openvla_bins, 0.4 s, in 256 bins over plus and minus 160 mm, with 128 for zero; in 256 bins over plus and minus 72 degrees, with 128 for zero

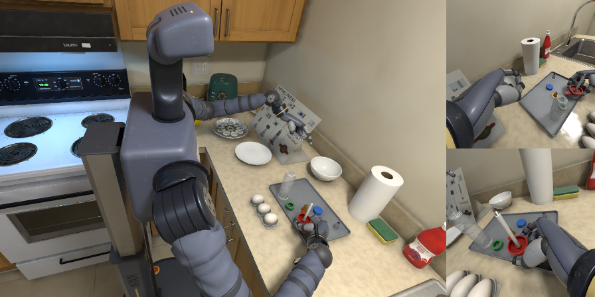R 319 282 928, -33 -5 94, 93 -15 32, 31, tips 15 15 124, 15 77 125, 6 45 63, -10 42 56, -22 42 51. L 315 -24 1042, 0 99 12, -99 -2 11, 0, tips 33 -78 95, 29 -109 121, 5 -40 64, -10 -37 59, -22 -38 55. Base. Camera 1719, 9 -79 -61

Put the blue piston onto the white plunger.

128 128 128 128 128 128 40 128 128 128 128 128 128 128 128 128 128 128 128 128 128 128 128 128 128 128 128 128 48 122 167 153 125 130 130 128 113 167 128 127 129 129 128 129 128 128 128
